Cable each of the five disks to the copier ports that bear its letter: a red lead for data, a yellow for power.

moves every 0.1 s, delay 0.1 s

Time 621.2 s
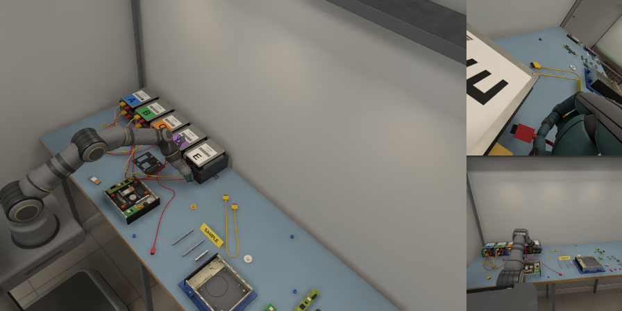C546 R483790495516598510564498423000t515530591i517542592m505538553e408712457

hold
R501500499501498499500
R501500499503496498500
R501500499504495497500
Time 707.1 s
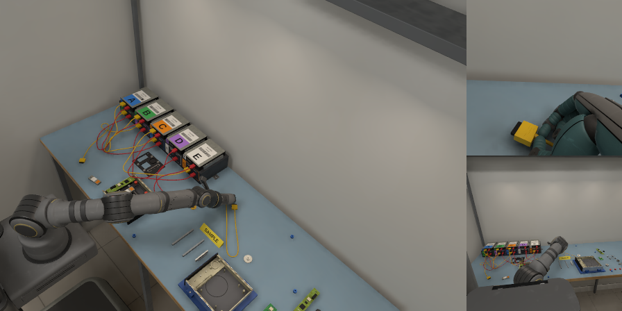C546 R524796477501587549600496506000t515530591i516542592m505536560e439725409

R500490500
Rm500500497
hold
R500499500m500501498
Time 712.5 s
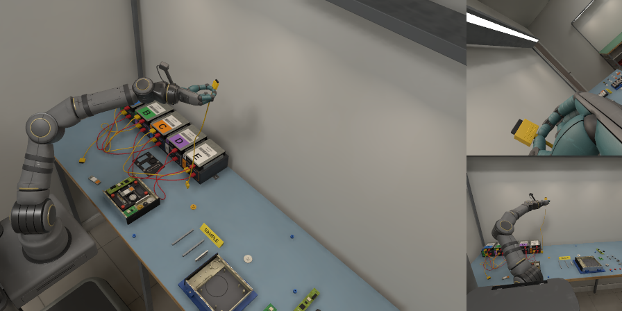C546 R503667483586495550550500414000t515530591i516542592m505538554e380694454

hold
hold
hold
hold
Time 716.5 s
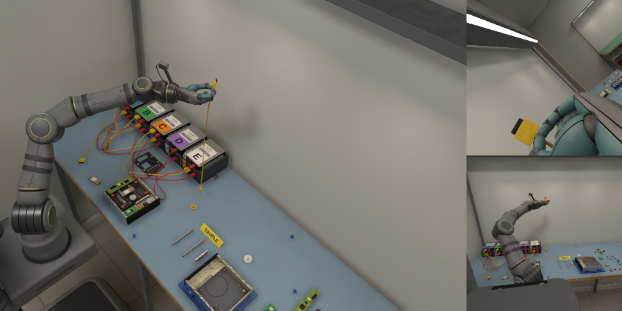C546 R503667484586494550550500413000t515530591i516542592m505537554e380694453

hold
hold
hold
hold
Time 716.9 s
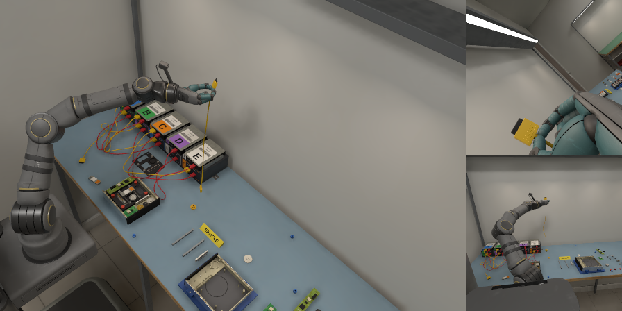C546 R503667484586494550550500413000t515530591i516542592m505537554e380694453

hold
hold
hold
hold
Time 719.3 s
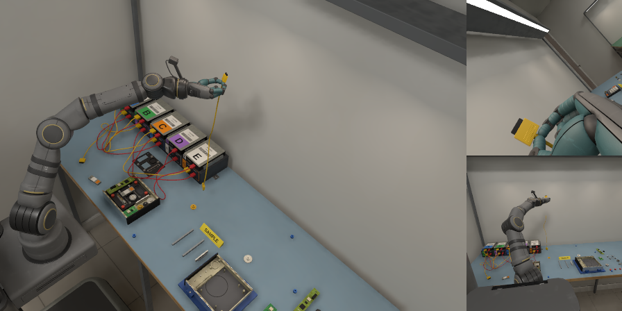C546 R511664488581498559559499419000t515530591i516542592m505537554e391690447

R487529496502506499500
R484530494502508500500
R483530492501508500500
R482529492501509500500
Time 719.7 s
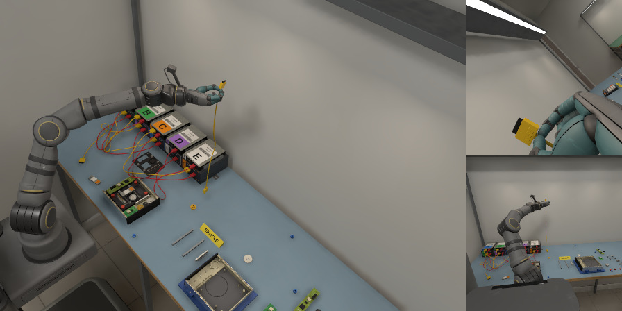C546 R508671488583495556556499417000t515530591i516542592m505537554e386692450

R482529492500509500500
R481528492500509501500
R480530491500509501500
R477533490500511501500e475514512
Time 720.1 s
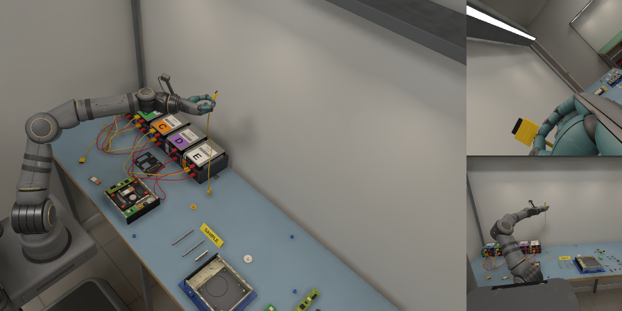C546 R503680485587495548548500412000t515531591i516542592m505537554e378694454

R473538489500513501500e472517513
R467543488499515502500e470518512
R463546487499516502500
R459548487499516503500t500506497i501494496m500500499
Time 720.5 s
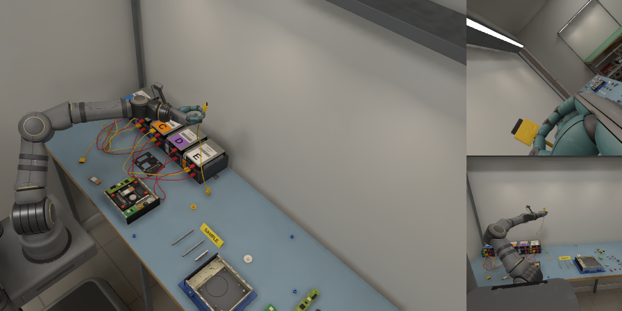C546 R495691482593496538538500407000t515531591i516542592m505537554e371699458

R456548488499516504500t500507497
R454547490499514506500t500508496i501493495
R453546491499512507500i500492495
R452546493499509509500t500509495i500492494e470503491
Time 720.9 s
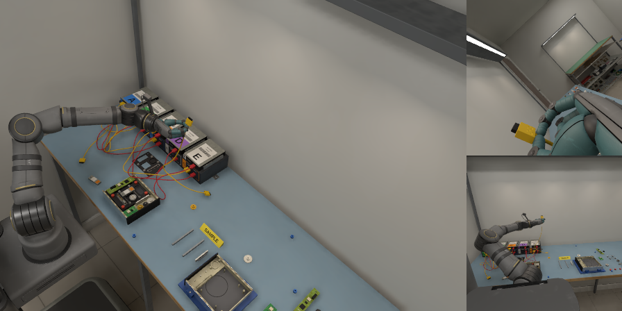C546 R483705478597499523523500403000t516531591i518542592m505537553e361703459

R451546496499507510500m500500499e470502489
R451546499499504511500e472498485
R452546502499501512500e480489480
R454546505499499514500e484485478
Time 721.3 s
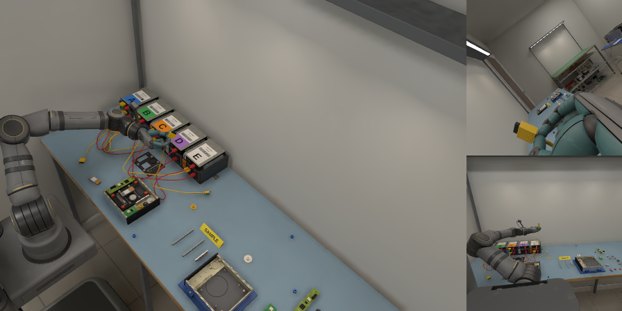C546 R468719476599508515515501401000t515531591i516542592m505537553e352704456

R455546508498497515500e488484478
R458546512498494516500
R460547515498491517500e498481480
R465547518497487518500e503480481
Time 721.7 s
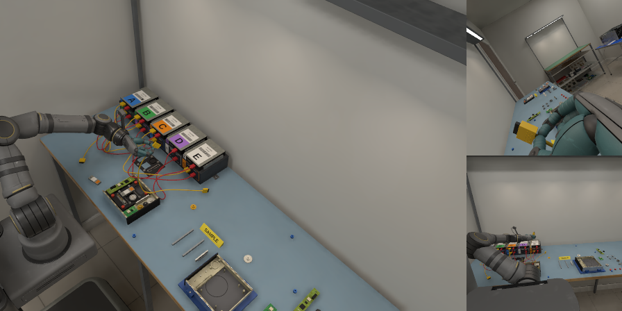C546 R454734479596522517517501401000t515531591i516542592m505537553e347699450

R468546521497483519500e506481482
R473545524495480520500e507485486
R478544527494478521500e508488490
R483542529492476521500
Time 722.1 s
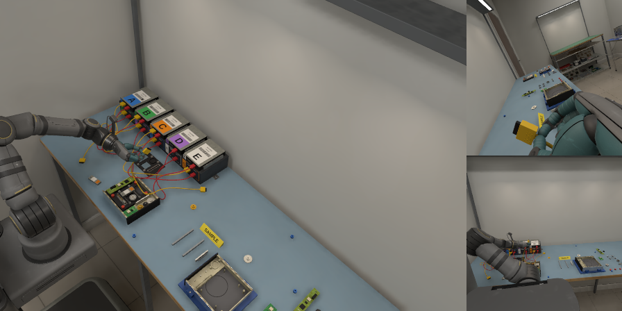C546 R443749485587540530531503405000t515531591i516542592m505537553e348694445

R489541531490474520500
R494539532488472519500
R499539533487472517500
R505540535485473515500
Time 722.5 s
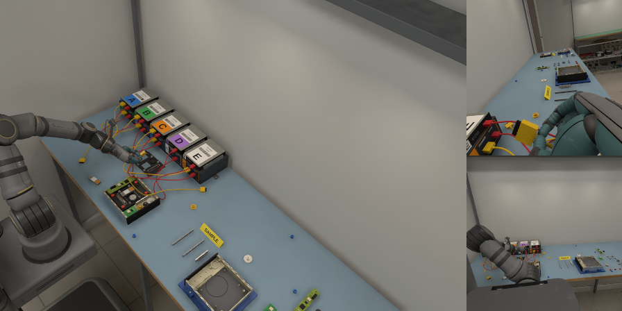C546 R438762495567560544554503416000t515531591i516542592m505537553e352692444

R511541536484475513500
R518542536483479511500
R524542535482482509500
R529539532483487507500
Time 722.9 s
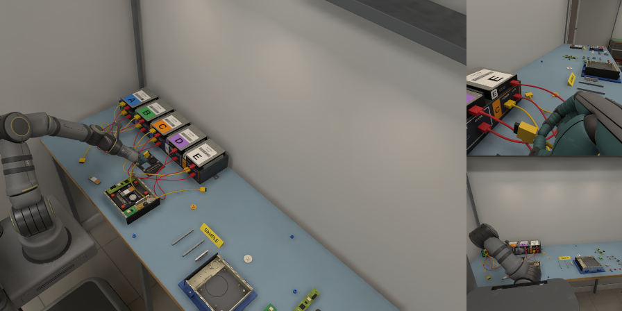C546 R439775506545575548574500432000t515531591i516542592m505537553e359694450

R531534528484491505500
R530528522486494504500
R528522518488496503500
R523517513490498502500
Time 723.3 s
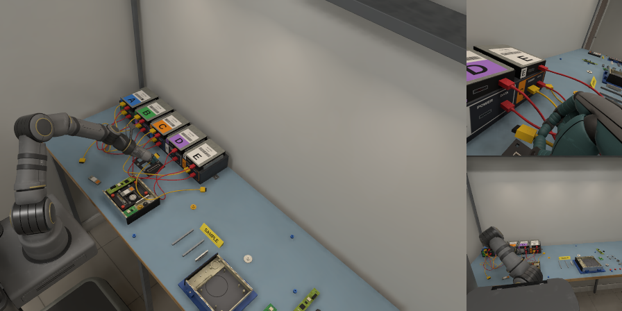C546 R448787515534586537582493443000t515531591i516542592m505537553e372704462

R519512510492499501500t500507496i501493495e524516510
R513508507t500505498i501495497e519510506
R509504504497499500500t500504498m500500501e515504502
Ri500496497
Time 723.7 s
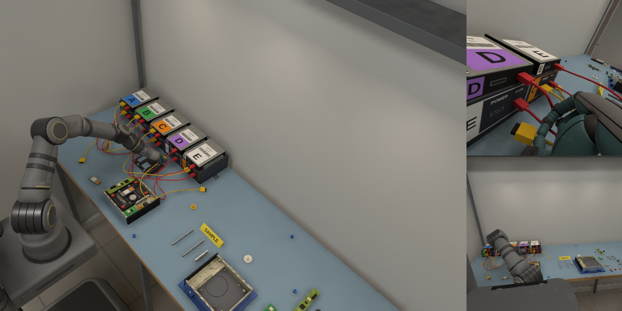C546 R453791518532590530582489444000t516531591i517542592m505537553e377708464

Rm500500502
hold
hold
hold
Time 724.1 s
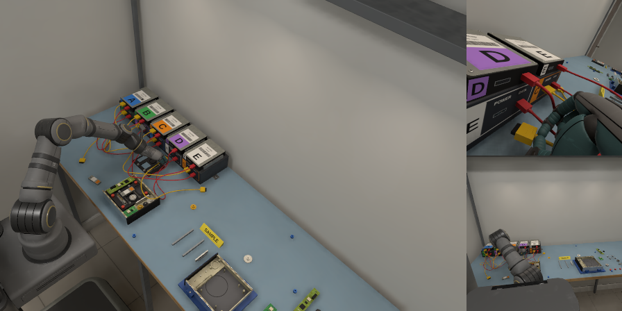C546 R454791518532590530583488445000t515531591i516542592m505537554e380708464

R502500501501501498500
R503500503503501494500
R505501507505503489500
R507501509506503486500
R506501510506503487500t500505498i501495497
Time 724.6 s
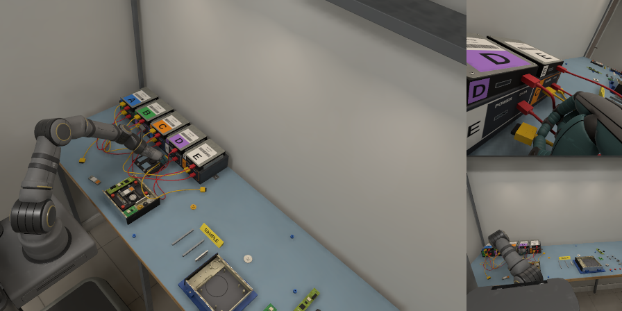C546 R455791519537588531582486444000t515531591i516542592m505537555e378710465

R506500508505502489500t500506497
R504500506i501494496m500500499
R503499503t500507496i500493495
Rt500508496i501492495
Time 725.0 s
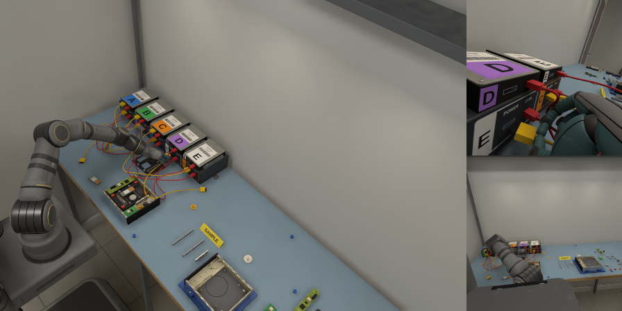C546 R457791522548581534578479441000t516531591i517542592m505537554e375715468

Rt501509495m500500499
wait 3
R501500499
hold
hold
R502500499
R502499500
hold
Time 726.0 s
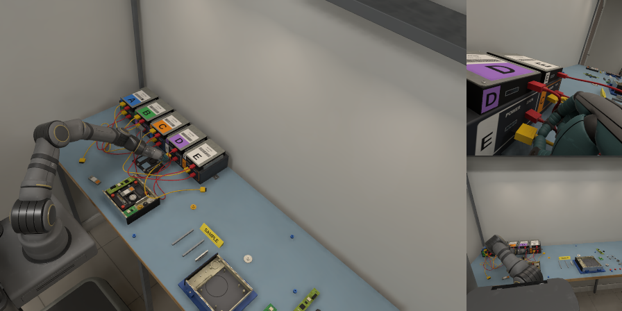C546 R457791522549580535577479441000t515531591i516542592m505537553e375716468

R503498501
R504499502
R504499502
R504500502500501500500
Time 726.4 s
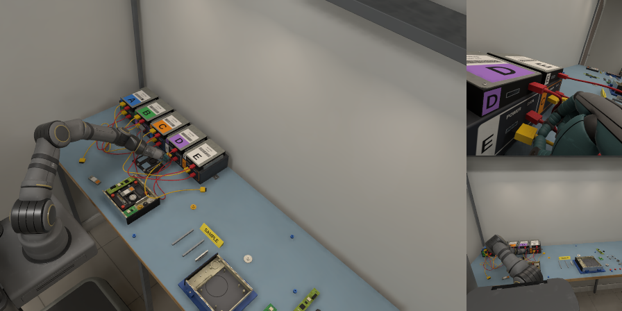C546 R458791523549580535577479441000t515531591i516542592m505537553e375716468

R503500502500502500500
R502500501500507500500
R502501501500512500500
R501501502500517501500
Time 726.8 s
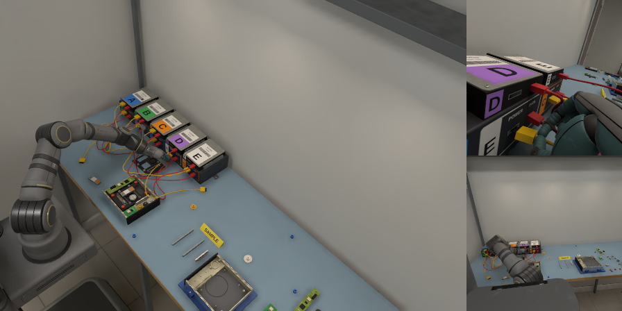C546 R459791523550580534576478439000t515531591i516542592m505537553e376717469

R500501503500519501500
R500501504499519501500e524524505
R500501505499517501500e525525504
R501500505499513501500
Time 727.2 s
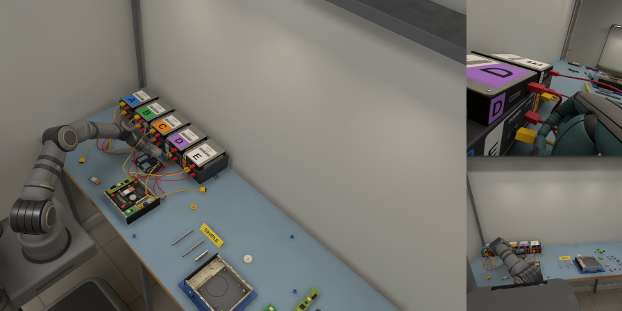C546 R458791523555580525565479427000t515531591i516542592m505537553e381722470

R503499505
R504499505500503501500
R504500504500500501500
R504500504t501508496
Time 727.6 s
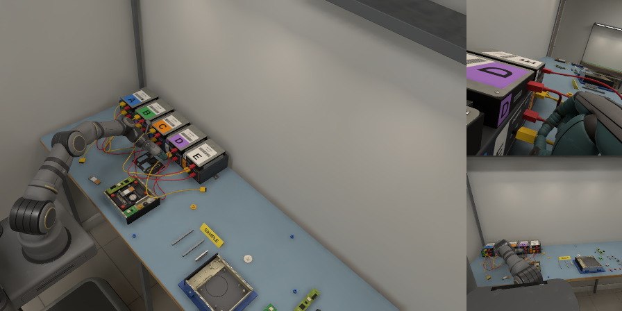C546 R458791524556581518556478420000t515531590i516542592m505537553e386727471

hold
hold
R502500501
R500500499
R498500497
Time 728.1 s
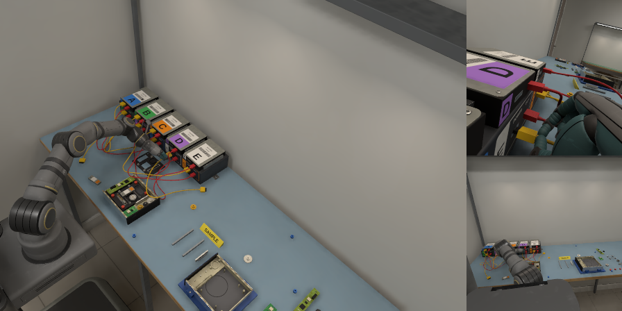C546 R457791525556581518557479421000t515531590i516542592m505537553e386727471

R497500495
R496500495
hold
hold
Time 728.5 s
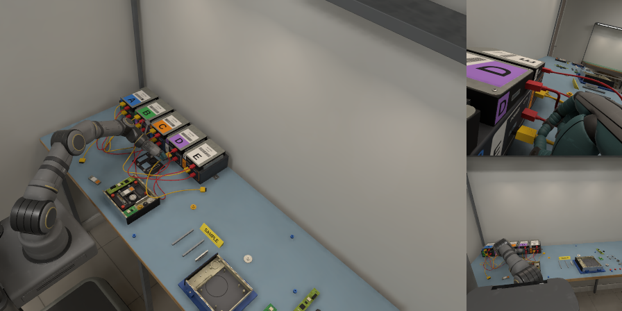C546 R457791524556581518557479421000t515531591i516542592m505537553e385725471

hold
hold
R501499499500497500500
R502498498500494500500
R504497497500488500500
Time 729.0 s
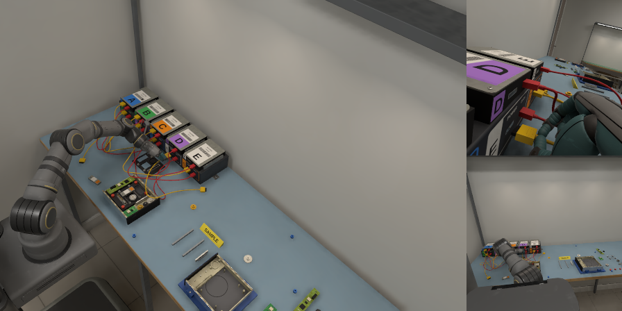C546 R456791523555581518557479421000t515531591i516542592m505537553e384725471

R504497496500484500500
R504497496500483500500
R504498496500486500500i502492494
R502498497500491500500
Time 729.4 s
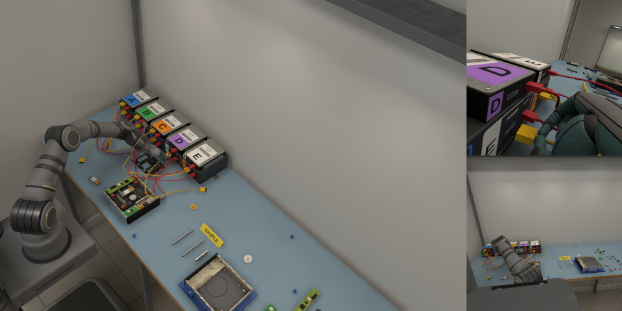C546 R457791523552581527569478431000t515531591i516542592m505537553e381717469

hold
R501499499t500506497i501494496
Rt500504498i501495497
Rm500500501
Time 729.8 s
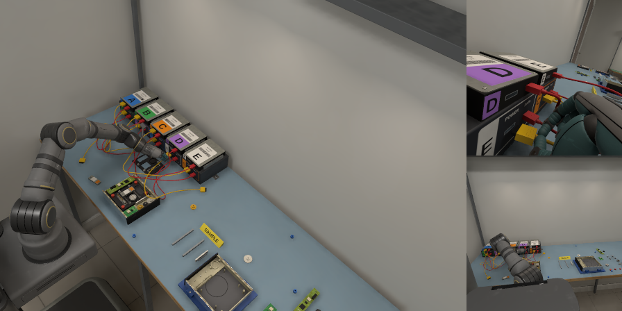C546 R457790522551581530573478435000t515531591i517542592m505537553e381715468

Rt500505498
Rt500504498
Rm500500501
R501500499500499500500
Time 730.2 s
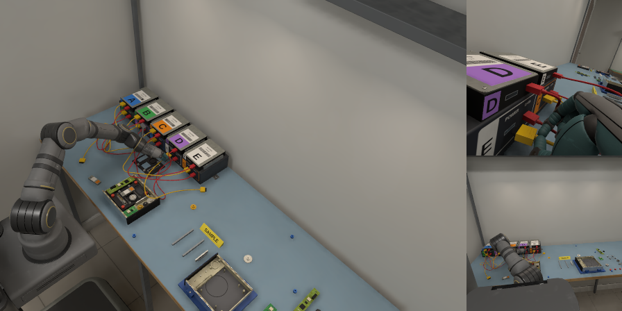C546 R457790522551581530573478435000t515531591i516542592m505537554e381715468

R501500499500498500500
R501500500500497501500
hold
R500499500500498500500
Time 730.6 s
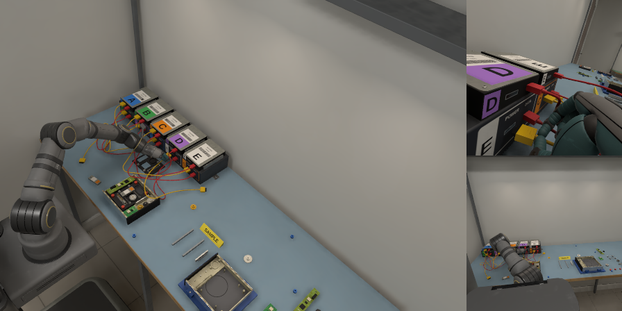C546 R457791523550581531574479436000t515531591i516542592m505537554e380715468

R501499499500499500500
hold
hold
hold
hold
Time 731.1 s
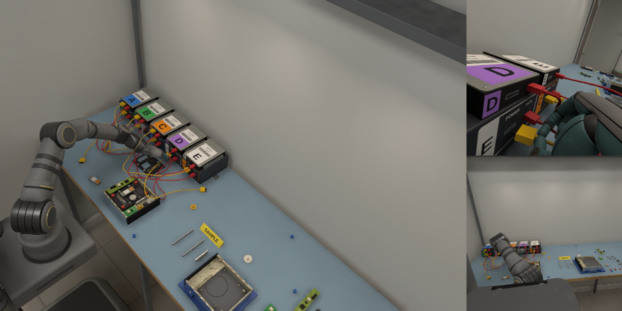C546 R458790522549581531575479437000t515531591i516542592m505537554e380714468

hold
R501499501
R502499501
R503499502
R504500502
R504500503
Rt500505498
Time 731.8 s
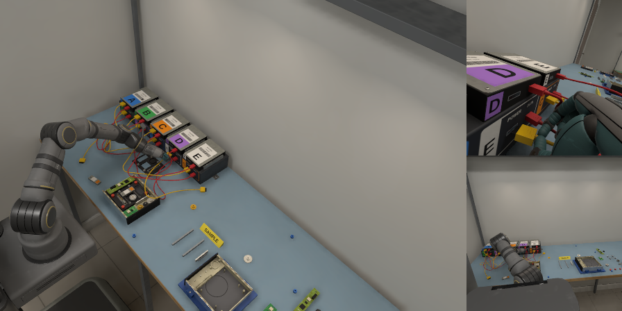C546 R458790523549581531575479437000t515531591i516542592m505537554e381715468

R503500502500502500500t500506497i501494496m500500499
R502500501500507500500t501507497
R501500501500513500500t501507496i501493495
R500500502500517500500t500508496i500492495
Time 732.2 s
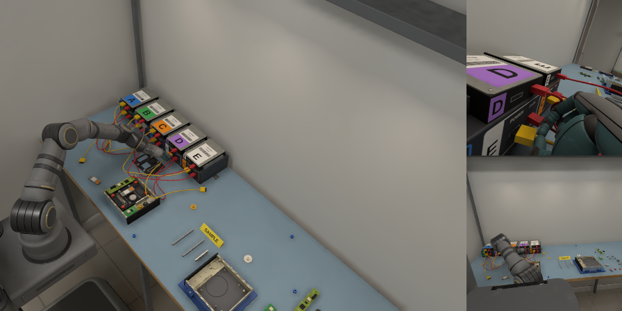C546 R459791523550581530574479436000t515531591i517542592m505537554e382716468

R499500502500519500500i500492494
R499500503499518500500m500501499
R499500504499515501500
R500500505500511501500
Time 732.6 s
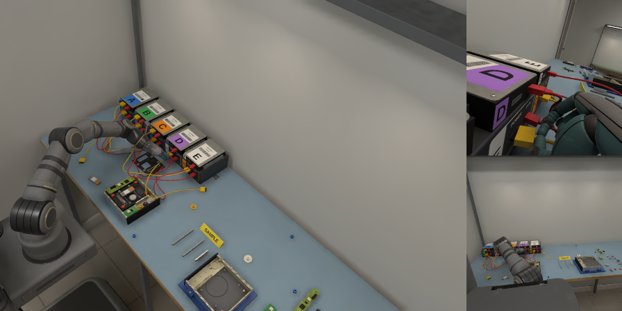C546 R458791524555581521561478424000t515531591i517542592m505538553e385723470

R500501506500506501500
R501501506t501508496
R502501505500500500500
R503500504
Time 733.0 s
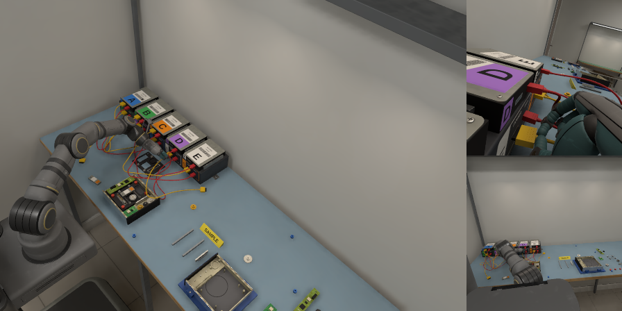C546 R458791525556581516554478419000t514532590i517542592m505538553e387729471

hold
hold
R504501505t502511494i502488492
R505501506t502512493i502487491
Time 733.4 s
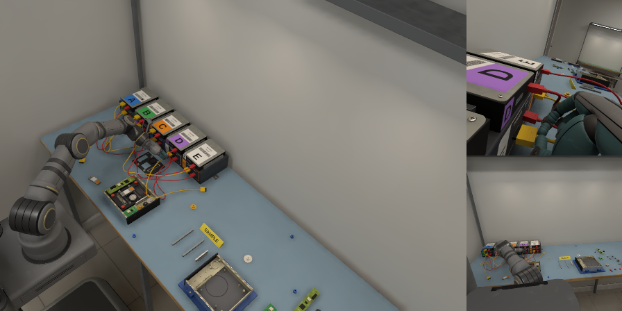C546 R458791525556581516554478419000t514532590i517543592m505538553e387729471

R507502507
R508502507
hold
Ri503486491
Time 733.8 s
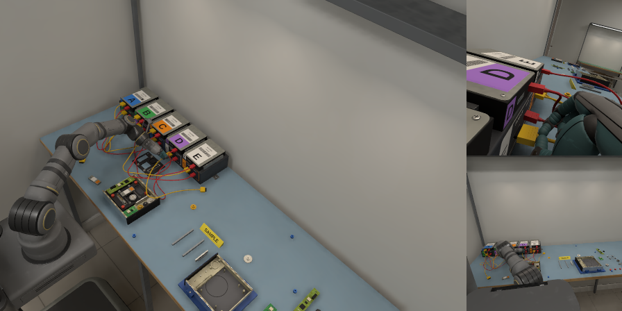C546 R458791525556581515554478419000t514533590i516543591m505538552e388731471

hold
hold
hold
R504500502
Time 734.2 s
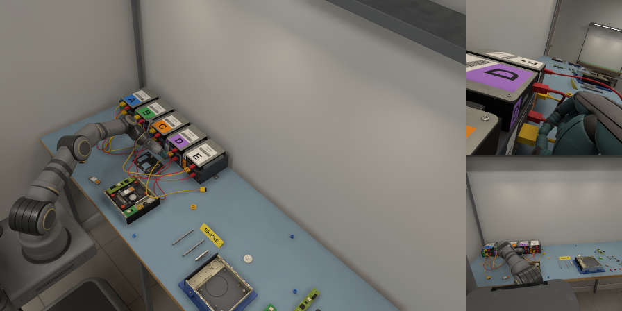C546 R458791526556581516554478419000t514533590i516543591m505538552e389732471

R503500501
R502500500t502508495i502491494m500499502
R501500500t501500498i500501498m500500504
Rt501494500i499508500m500499508
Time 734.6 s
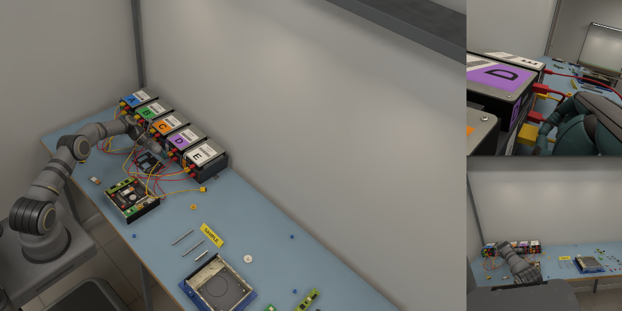C546 R458791526556581516554478419000t514533590i516543591m505538553e388731471

Rt501494501i499510501m500499505
R499495498t502493502i499508501m500500503
R496490496t502493502i500503500m500500502
R493479492m500500503e487473495
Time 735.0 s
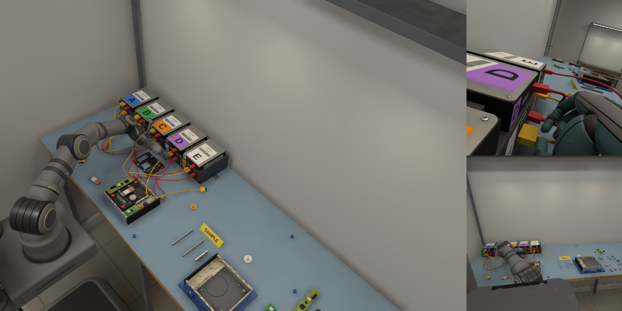C546 R458791526556581516554478419003t513529589i515552592m505537559e388730471

R489469488t502494501i500502500e483463492
R487462485t500498500i499502500e482458490
R486461485t499501500e483460488
R489468487
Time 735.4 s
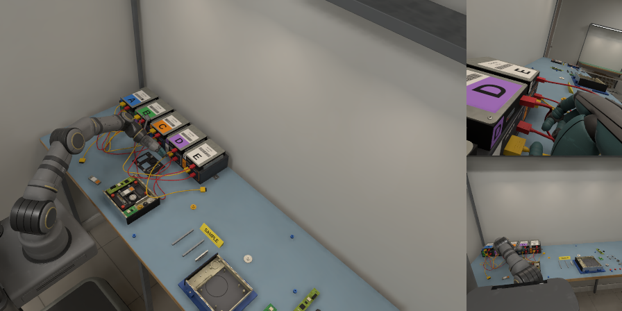C546 R456784523556581516555478419011t516522591i515554591m505537562e384721470

R491476490
R496486494500500500500
hold
R500497498
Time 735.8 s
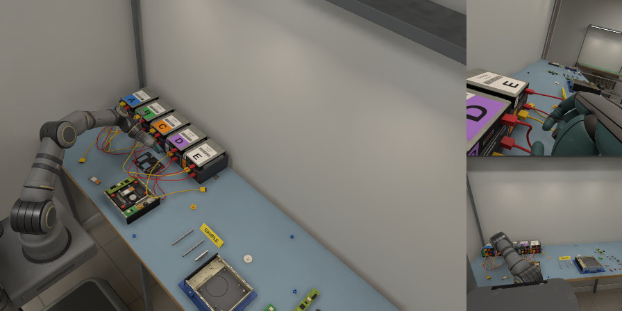C546 R452775520556581516555479419009t514524591i515555592m505537562e381713467

hold
hold
hold
R503496496
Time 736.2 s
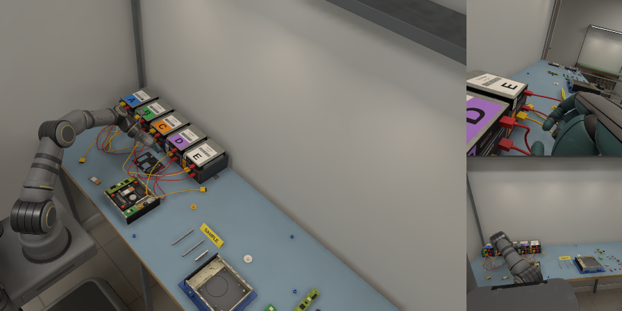C546 R452774520556581516555479419009t514524591i515555592m505537562e380712466

R505492491
R511485482500500501500
R517480473501499502500
R527477462502499503500
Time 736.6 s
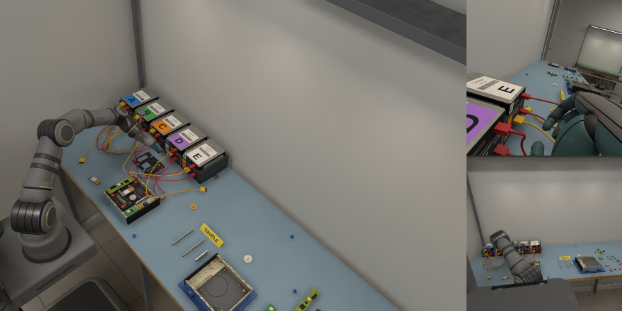C546 R454772517556581516555479419009t514524591i515555592m505537562e380710465

R535479453502498505500
R542485447503497507500
R546494446504496508500e516469470
R548503448505496509500e518478476
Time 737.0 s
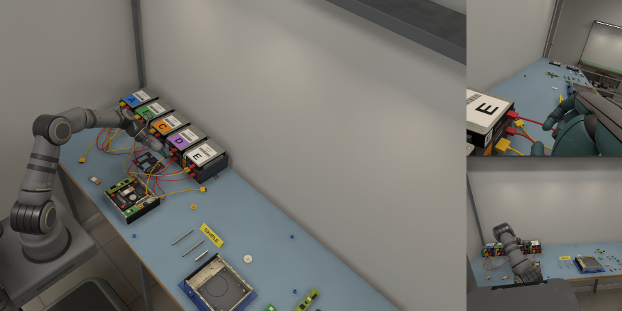C546 R464766504551583520558483420009t514524591i515555592m505537562e383699458

R546512453505497509500
R543519461504498508500
R539526469503498506500
R534533478
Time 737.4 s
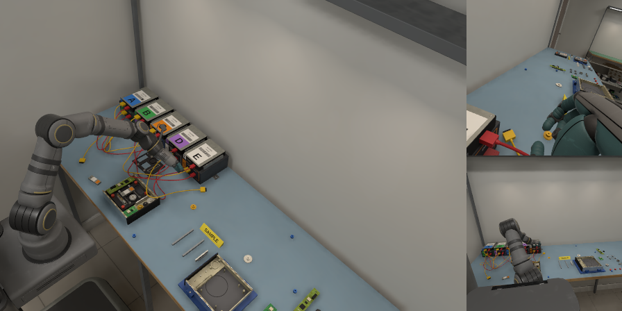C546 R478771489542587526561493421009t514524591i515555592m505537562e391694451

R529537486501499502500
R523538492
R518535496
R513528497
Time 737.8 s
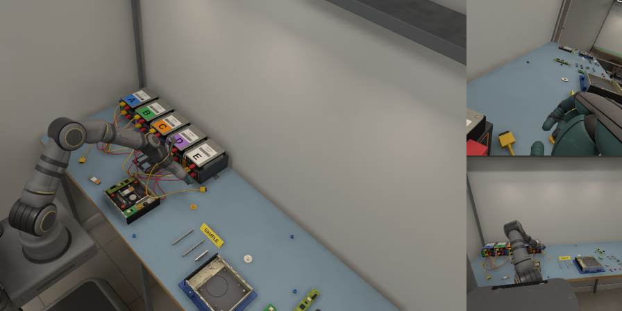C546 R485781486541587527562495422009t514524591i515555592m505537562e395698453

R509520498
R505512499
hold
hold
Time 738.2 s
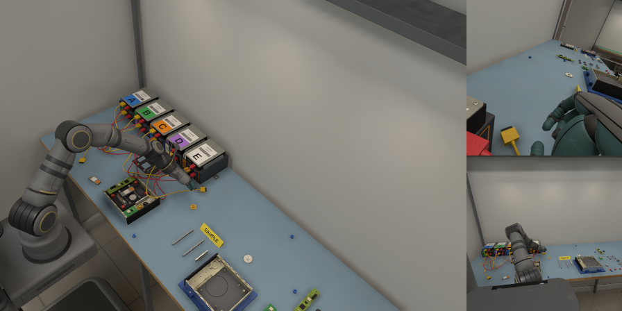C546 R488787486541587527562495422009t514524591i515555592m505537562e398702456

R501500499
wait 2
R504504501
R507510503
R513521507
